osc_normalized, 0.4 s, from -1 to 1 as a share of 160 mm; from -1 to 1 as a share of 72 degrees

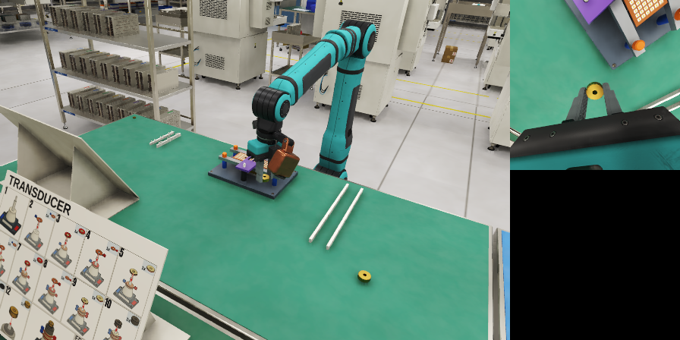R 536 -236 904, 1 0 -100, -71 71 -1, 29. Camera 1453 -149 1460, -86 -11 -50, -16 99 6

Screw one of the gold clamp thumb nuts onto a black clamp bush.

[-0.334, -0.259, 0.031, 0.000, 0.002, 0.449, 1.00]
